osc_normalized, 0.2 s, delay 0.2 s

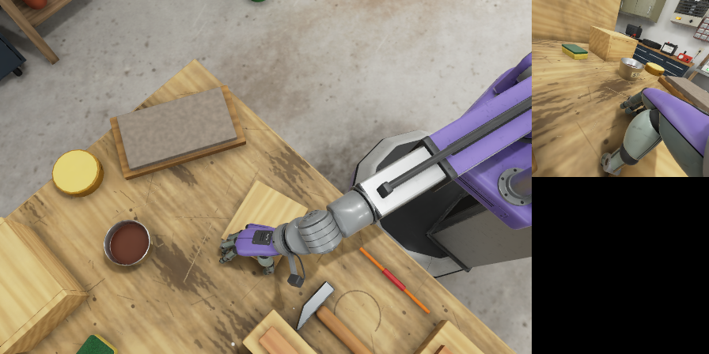R 273 731 20, -10 36 -93, 89 45 8, 84, tips 12 -1 122, 21 98 121, 4 98 123, -13 99 119, -16 29 82. Camera 186 768 999, 19 -21 -96, -71 -70 1

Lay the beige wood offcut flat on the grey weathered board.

[0.033, -0.206, -0.005, -0.083, -0.024, 0.090, -0.86, -0.014, -0.010, -0.006, 0.000, 0.000, 0.000, 0.000, 0.000, 0.000, 0.000, 0.000, 0.000, 0.000, 0.001, -0.014]
